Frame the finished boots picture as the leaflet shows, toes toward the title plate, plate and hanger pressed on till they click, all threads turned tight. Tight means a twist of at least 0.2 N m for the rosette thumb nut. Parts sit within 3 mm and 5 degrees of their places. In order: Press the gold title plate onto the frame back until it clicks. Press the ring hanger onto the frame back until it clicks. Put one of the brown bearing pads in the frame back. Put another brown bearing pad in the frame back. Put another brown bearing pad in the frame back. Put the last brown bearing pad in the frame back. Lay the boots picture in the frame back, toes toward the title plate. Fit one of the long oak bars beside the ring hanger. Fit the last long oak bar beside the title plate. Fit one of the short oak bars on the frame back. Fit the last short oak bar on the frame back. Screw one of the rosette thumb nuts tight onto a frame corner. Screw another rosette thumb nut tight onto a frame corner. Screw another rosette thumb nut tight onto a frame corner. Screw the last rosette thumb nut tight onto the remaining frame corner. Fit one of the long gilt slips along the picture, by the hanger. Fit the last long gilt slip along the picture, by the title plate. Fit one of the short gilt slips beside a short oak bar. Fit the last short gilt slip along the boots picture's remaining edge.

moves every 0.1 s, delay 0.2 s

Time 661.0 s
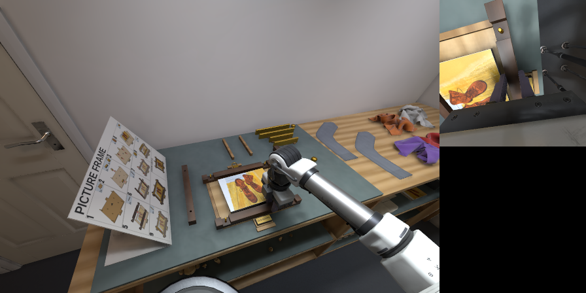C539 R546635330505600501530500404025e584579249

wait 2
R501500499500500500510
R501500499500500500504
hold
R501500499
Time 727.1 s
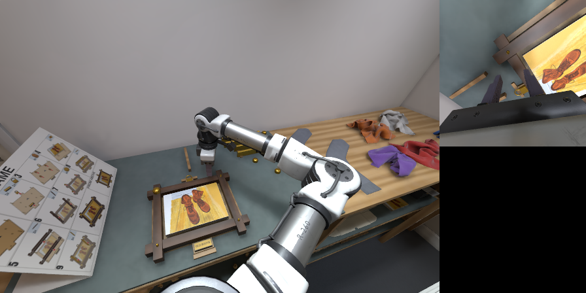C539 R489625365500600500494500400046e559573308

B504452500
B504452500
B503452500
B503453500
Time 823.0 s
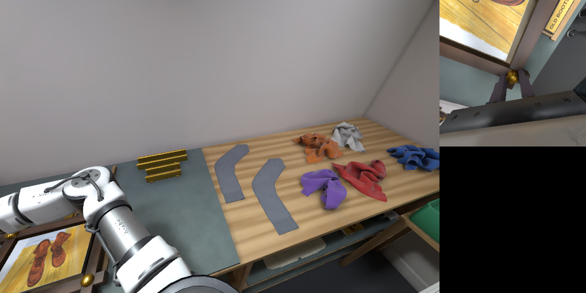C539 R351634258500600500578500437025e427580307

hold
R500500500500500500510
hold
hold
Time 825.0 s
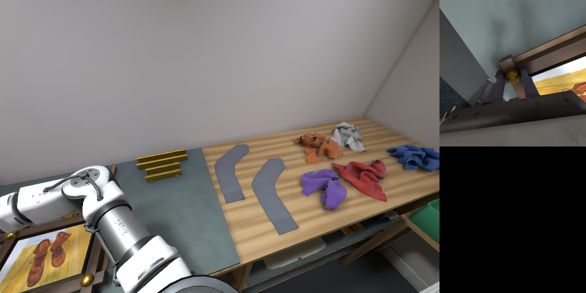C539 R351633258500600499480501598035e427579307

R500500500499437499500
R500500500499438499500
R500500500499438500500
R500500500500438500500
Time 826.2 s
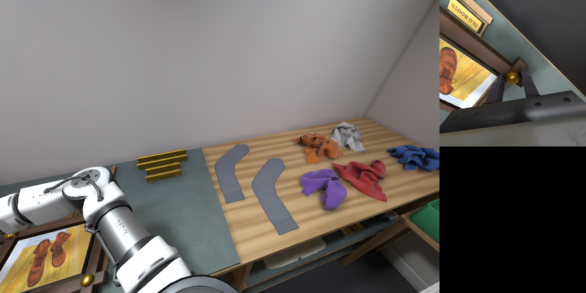C539 R351634258500600500466500406035e427580307

R500500500500462500500
R500500500
hold
hold
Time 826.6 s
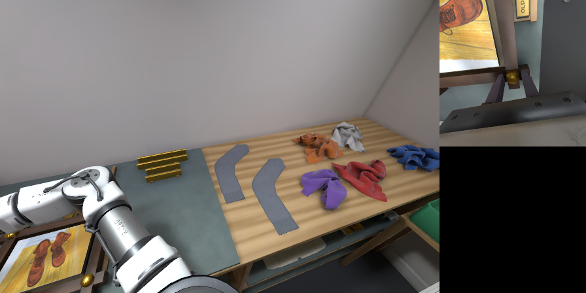C539 R351634258500600500540500408035e427580307

R500500500500500500500
R500500500500504500500
R500500500500525500500
R500500500500548500500e499503500
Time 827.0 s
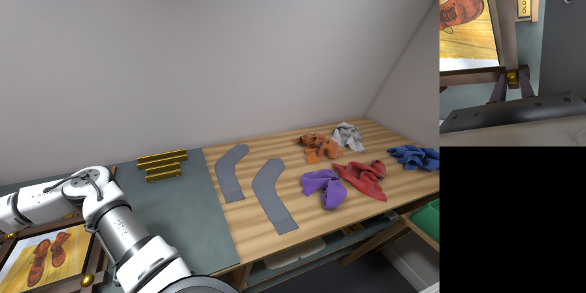C539 R351634258500600500542500409025e427580307

R500500500500560500500
R500500500501562500500
R500500500501562500500
R500500500501562500500
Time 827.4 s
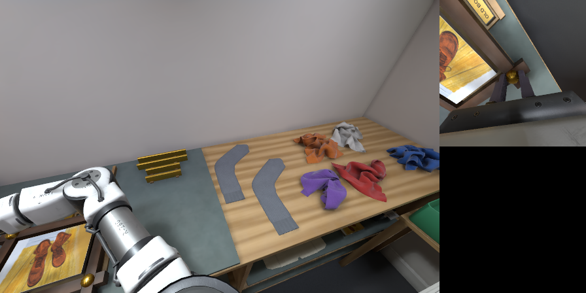C539 R351634258500600499476499403025e427580307

R500500500501563500500
R500500500501563500500e500502500
R500500500501562500500
R500500500501562500500
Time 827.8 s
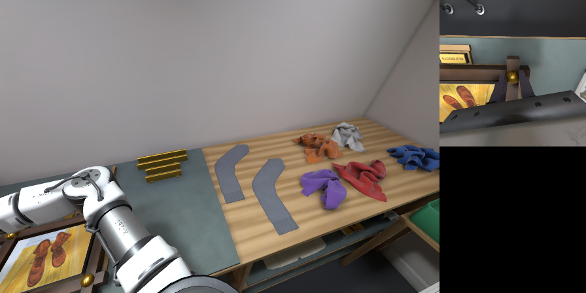C539 R351634258500600499409500459025e427580307

R500500500501563500500
R500500500501563500500
R500500500501562500500
R500500500501562500500
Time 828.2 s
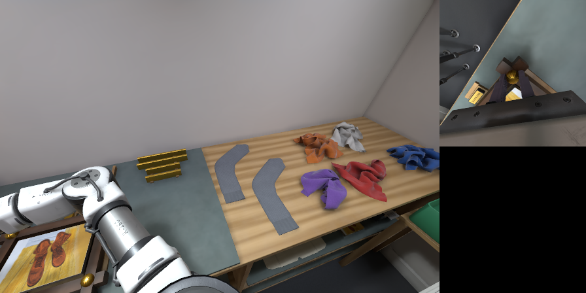C539 R351634258500600500411500545025e427580307

R500500500501563500500e500502500
R500500500501563501500
R500500500501562501500
R500500500501562500500
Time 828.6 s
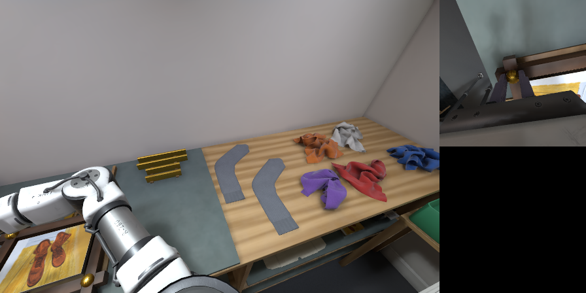C539 R351634258500600499480501598025e427580307

R500500500501563500500
R500500500501563500500
R500500500501562499500e498501498
R500500500501562499500
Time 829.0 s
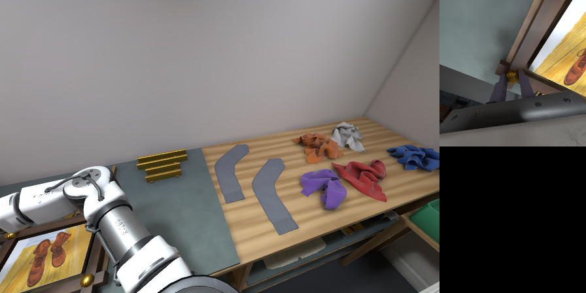C539 R351634258500600499555501583025e427580307

R500500500501563499500
R500500500501563500500
R500500500501562500500
R500500500500558500500
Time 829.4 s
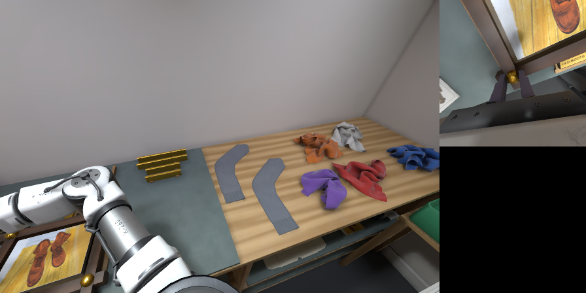C539 R351634258500600500600500509025e427580307

R500500500500538500500e499503500
R500500500500515500500
hold
hold
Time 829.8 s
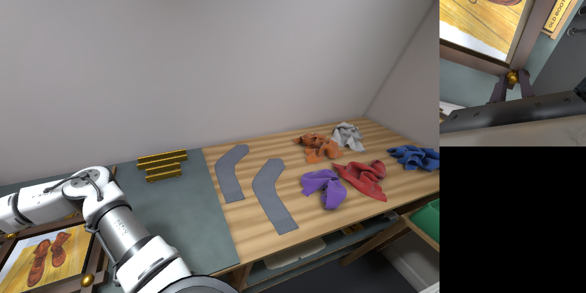C539 R351634258500600500577500436025e427580307

R500500500500500500510
hold
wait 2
R500500500500496500500
R500500500500475500500
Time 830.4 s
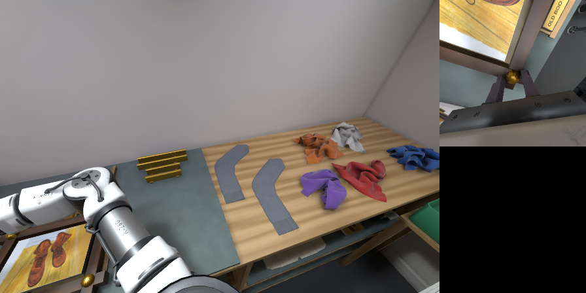C539 R351634258500600500577500436035e427580307

R500500500500452500500
R500500500500440500500
R500500500499438500500
R500500500499438499500
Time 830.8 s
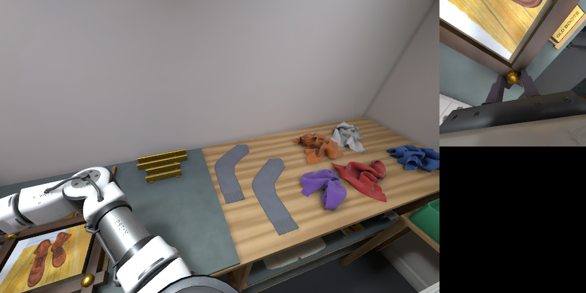C539 R351634258500600500594500465035e427580307

R500500500500438500500e499504500
R500500500500437500500
R501500500499437500500
R500499500499437500500
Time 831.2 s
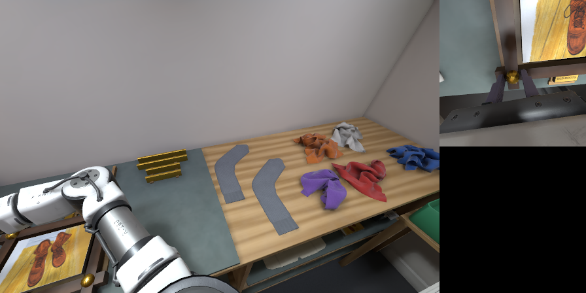C539 R351634258500600500586500551035e427580307

R500500500500438500500
R500500500500438500500
R500500500500437500500
R500500500499437500500
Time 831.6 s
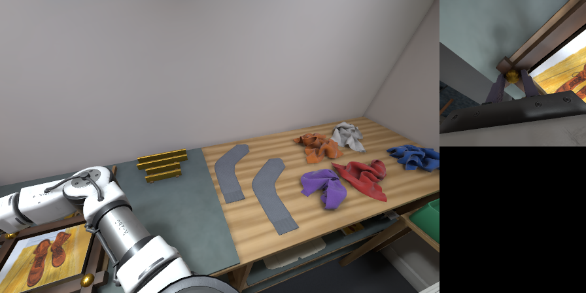C539 R351634258500600499524501597035e427580307

R500500500499438500500e499504500
R500500500500438500500
R500500500500438500500
R500500500500437499500
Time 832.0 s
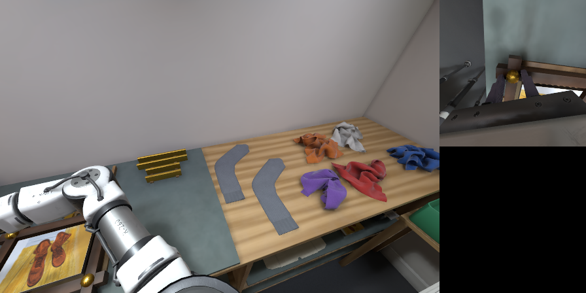C539 R351634258500600499430500572035e427580307

R500500500500437499500
R500500500499438500500
R500500500499438500500
R500500500499438500500e500504501
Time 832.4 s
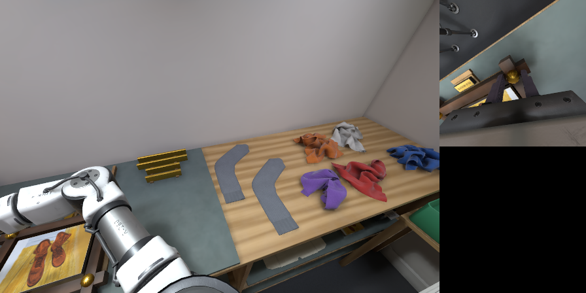C539 R351634258500600500401500490035e427580307

R500500500500437500500
R500500500500437499500
R500500500500437499500
R500500500500438500500
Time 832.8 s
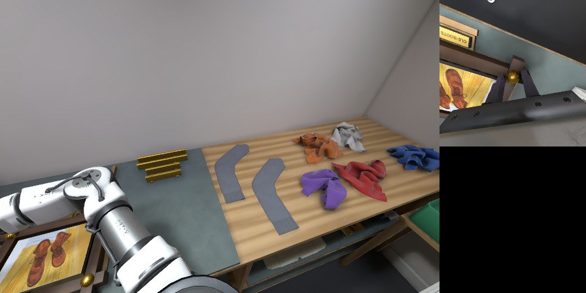C539 R351634258500600499446499416035e427580307

R500500500499442500465
R500500500500463500500
R500500500500485500500
hold
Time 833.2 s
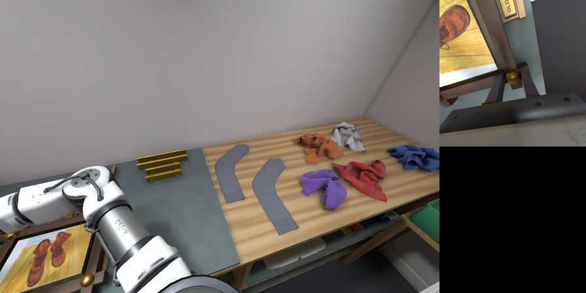C539 R351634258500600500530500405035e427580307

hold
hold
R500500500500504500500
R500500500500524500500
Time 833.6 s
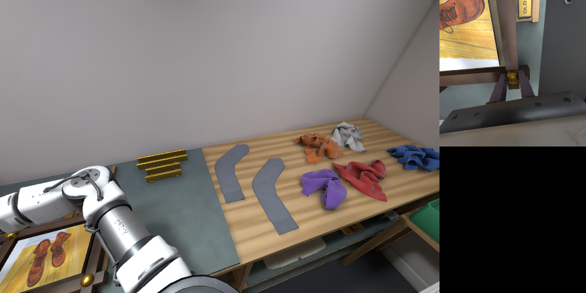C539 R351634258500600500543500410025e427579307

R500500500500546500500e499504500
R500500500500558500500
R500500500501560500500
R500500500501560500500
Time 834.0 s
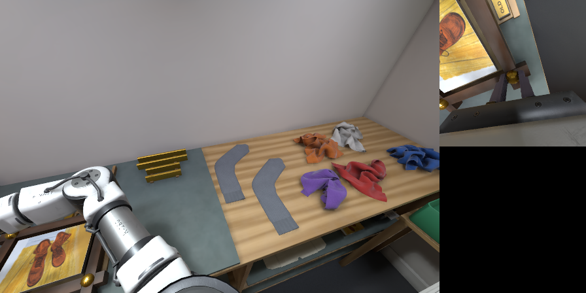C539 R351634258500600500501500400025e427580307

R500500500501560500500
R500500500501560500500
R500500500501560500500
R500500500501560500500
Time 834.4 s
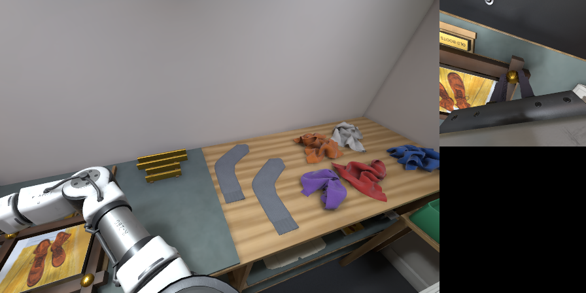C539 R351634258500600499424500435024e427580307

R500500501501560500500e500503501
R500500501501560500500
R500500501501560500500
R500500500501560500500
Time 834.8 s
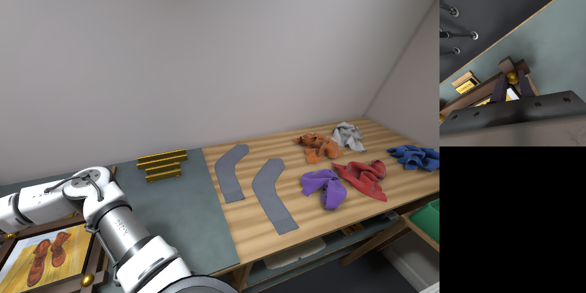C539 R351634258500600499401500515024e427580307

R501500500501560500500
R501500500501560500500
R501500500501560500500
R501500500501560500500
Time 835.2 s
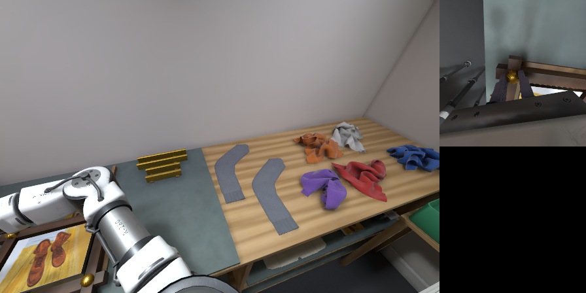C539 R351634258500600499447501585024e427580307

R501500500501560500500e499503500
R501500500501560500500
R501500500501559500500
R501500500501552499500
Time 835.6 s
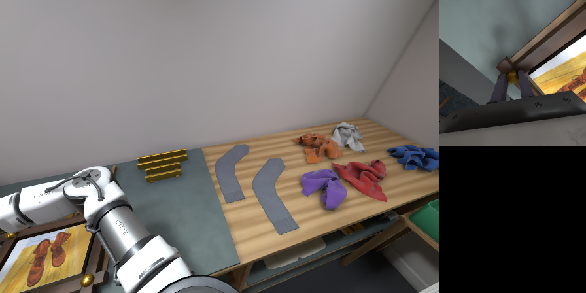C539 R351634258500600499530501596024e427580307

R501500500501546499500
R501500500501542499500
R501500500501539499500
R501500500501525499500
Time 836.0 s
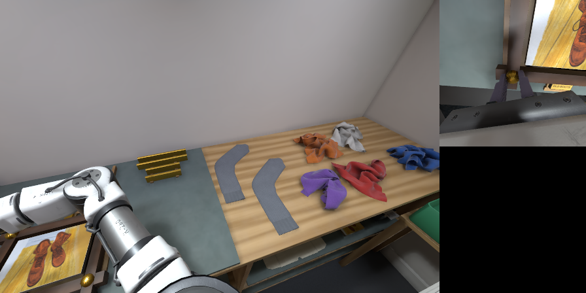C539 R351634258500600499586501552024e427580307

hold
hold
R500500500500501500500
hold
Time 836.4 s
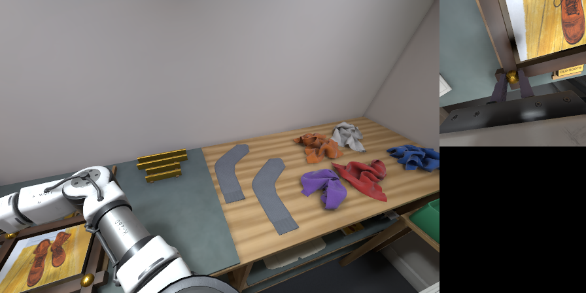C539 R351634258500600500597500525024e427580307

hold
R500500500500500500514
hold
hold
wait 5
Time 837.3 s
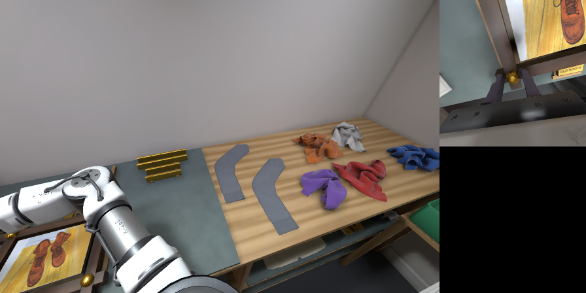C539 R351634258500600500597500525038e427580307

R500491500
R501481501
R502470504
R505464510500500500492
R509464521500495500500
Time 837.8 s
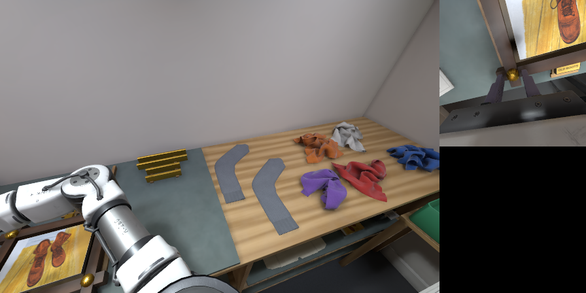C539 R351630258500600500597500525038e427578307

R515470532500489499500e520489518
R520480541500485499500e526496523
R523490547500483499500
R524496550500483500500
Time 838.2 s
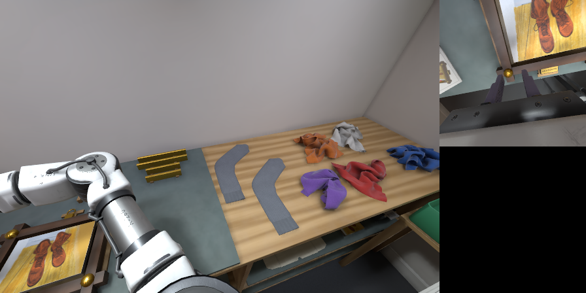C539 R354618264499600500595501530038e432571312

R524499550500483500500e536495524
R524500550500483500500e539490522
R524500550500483499500e537493519
R524500550500484499500
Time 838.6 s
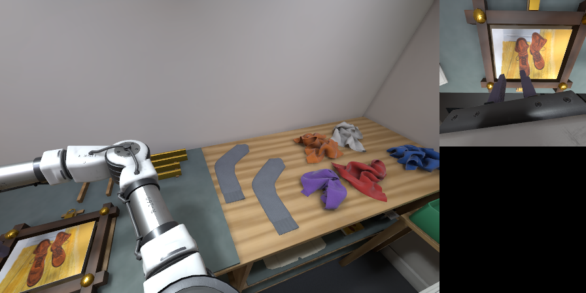C539 R365613286500600500584500554030e447571322

R524501550499484500500
R525501550500483500500
R525500550500483500500
R524500550500483499500
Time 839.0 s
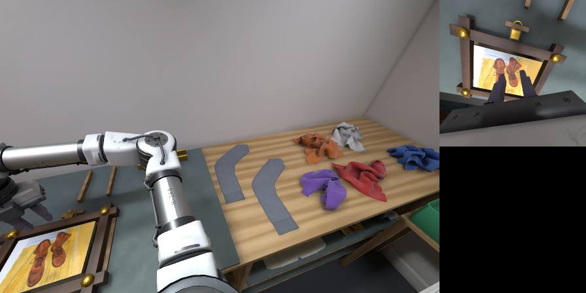C539 R375614307500600499569501573030e462570329

R524500550500484499500
R524500550500484500500
R524500550500483500500
R524501550500483500500
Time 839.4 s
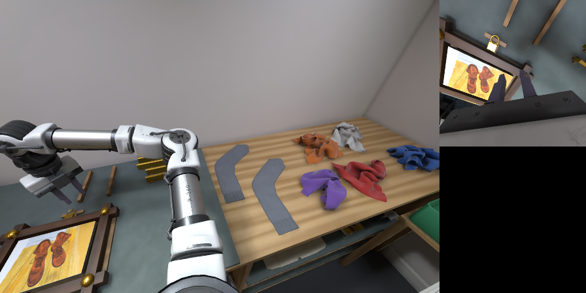C539 R385614328500600499549500587030e474571333

R524501550500483500500
R524500550500483500500
R524500550500483500500
R524500550500483500500
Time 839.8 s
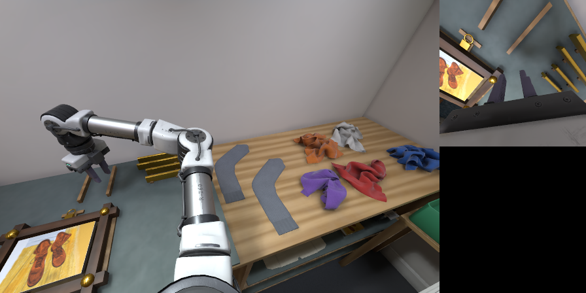C539 R394614346500600499530501595030e483572335

R525500550500484500500
R524500550501484500500
R524501550501483500500
R524505550500480500500
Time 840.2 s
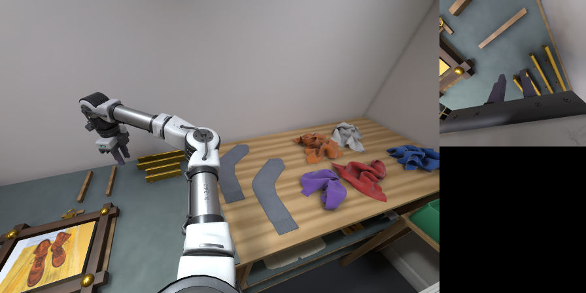C539 R405614370500600499503501600030e487571335

R523511547500480500500
R518519538500486500500
R512525527501493500500
R506525514
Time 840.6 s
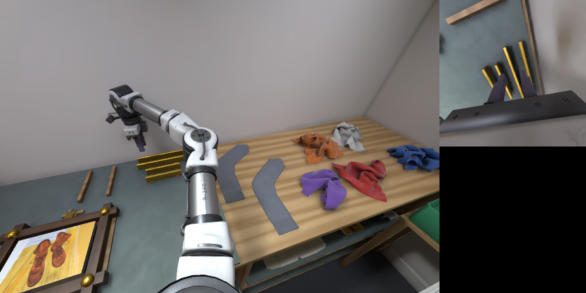C539 R416616391500600499476501597030e485572335

R502521505
R500512501
hold
R499500500
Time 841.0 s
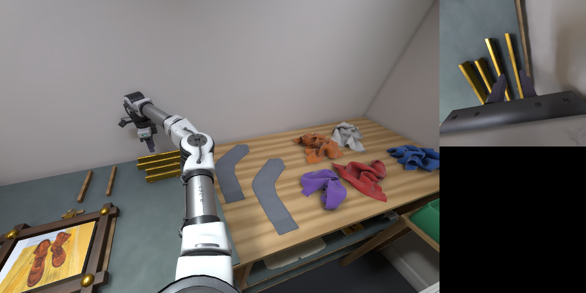C539 R419626398500600499471501596030e484576335

hold
hold
R499506501
R499511502
R499517502
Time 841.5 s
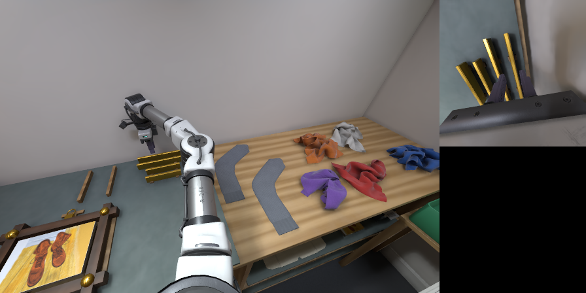C539 R419627398500600500471500596030e484576335

R499520502
R499517501
R500512501
R501506500
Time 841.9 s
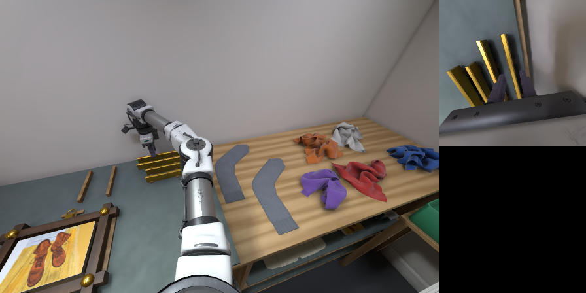C539 R418634399500600500471500596030e482579335

hold
hold
hold
R500500500500500500470
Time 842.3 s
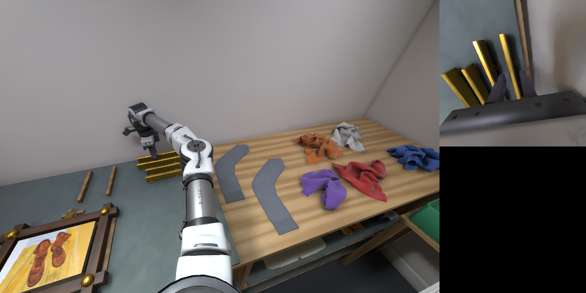C539 R419636399500600500471500596030e483581335

hold
hold
hold
hold
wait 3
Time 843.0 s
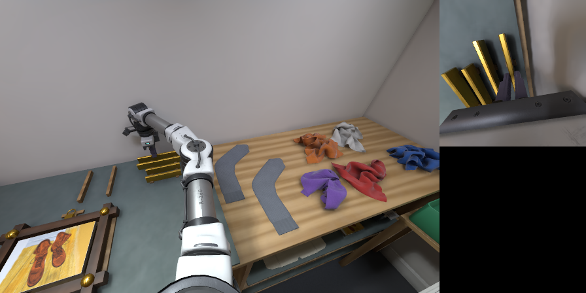C539 R419636399500600500471500596009e483581335

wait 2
R500491501
R499481500
R498468497
R496462492
R490462483e502486499
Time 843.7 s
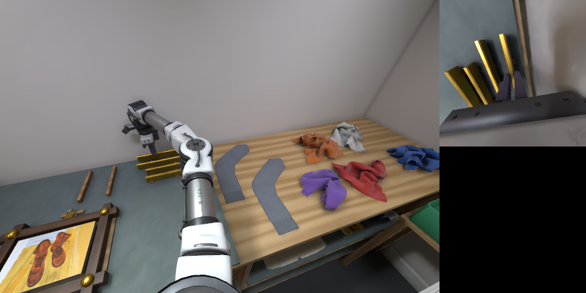C539 R419632399500600500471500596009e482579335

R483469473
R477480463
R473488456
R471495453
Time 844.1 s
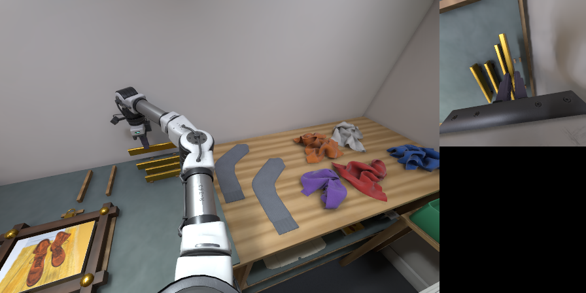C539 R414617392500600500471500596009e483573335

R471498452
R471500452
R471500452
R471500453
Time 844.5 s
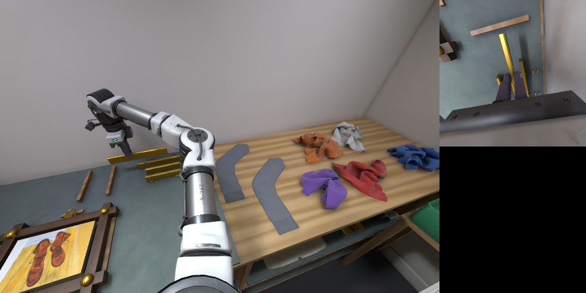C539 R404614376500600500471500596009e483571335

R471500453
R471500453
R471500452
R471500452
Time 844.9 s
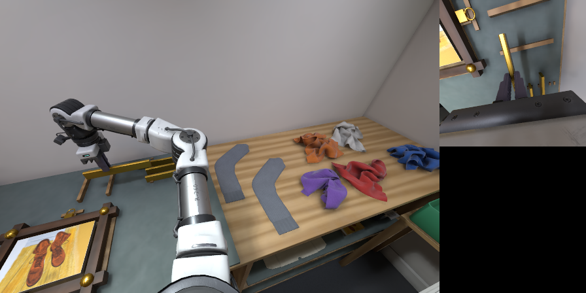C539 R391614354500600500471500596009e478571334

R471500453500500501500
R471500453e472502492
R471500453e469502490
R471502452e468501488
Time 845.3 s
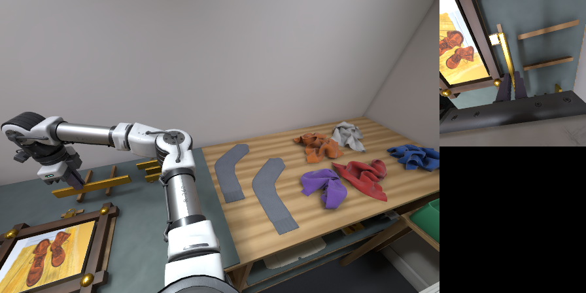C539 R379614334500600500471500596009e468571332

R472505454e470501487
R475511460e471506487
R480517469e477507489
R489519481e487510494
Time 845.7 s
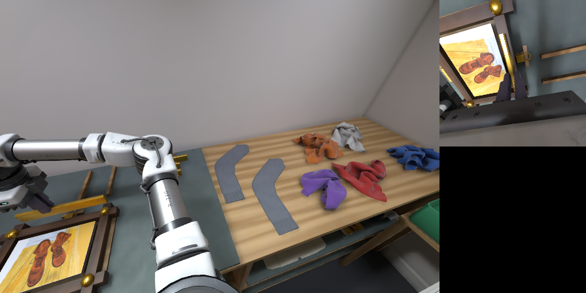C539 R367616314500600500471500596009e455572327

R496517492e495508498
R499511498e499505500
Re499503500
hold
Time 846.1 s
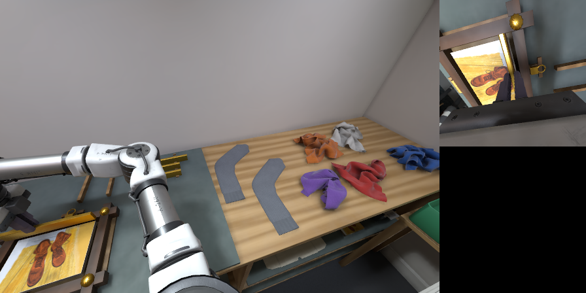C539 R361622305500600500471500596009e449575324

hold
hold
hold
R499501502501500499500
R499501504501500498500
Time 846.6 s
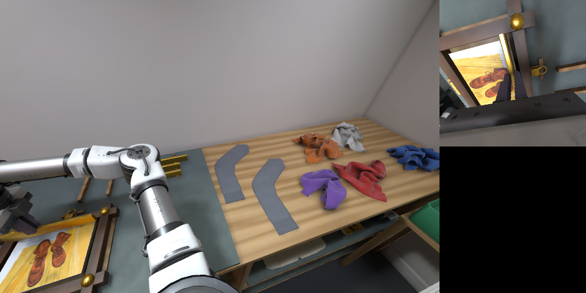C539 R361624305500600499471500596009e449577324

R498502504501500497500
R498502504
R498502504500500498500
R498502504500500498500
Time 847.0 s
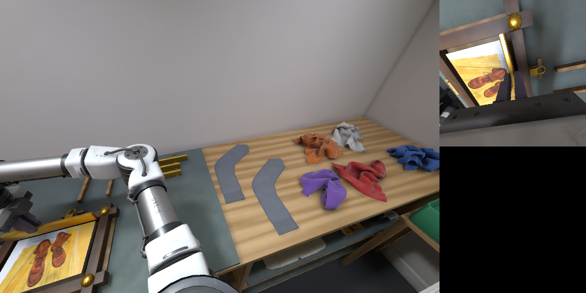C539 R361624306502600500471500596009e448576323

R498504503
R499505501
R500505500
R500505500
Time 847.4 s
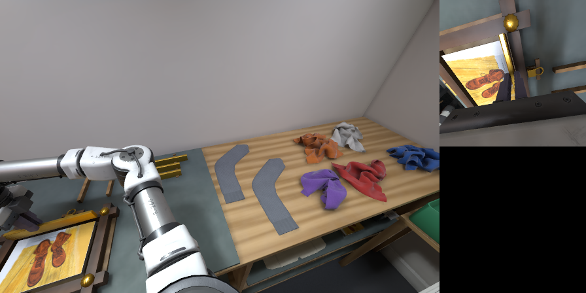C539 R360626307505600501471501596009e446576322

R500506500
R500506500
R500505500
R501505500
